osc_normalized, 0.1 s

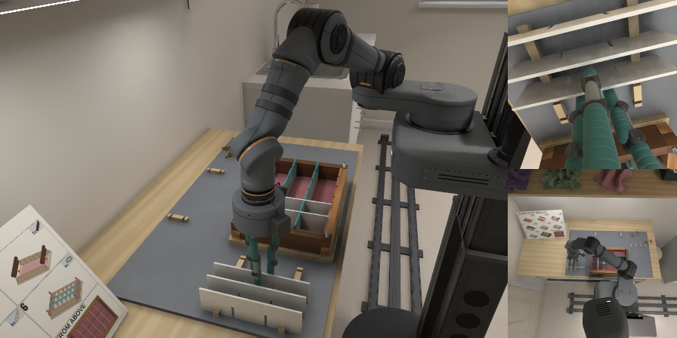R 395 376 70, 0 0 -100, 86 50 0, 27. Base. Camera 206 933 671, 29 -82 -50, -95 -31 -3

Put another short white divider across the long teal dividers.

[-0.001, -0.001, -0.005, 0.000, 0.000, 0.000, 0.99, 0.000, 0.000, 0.000]
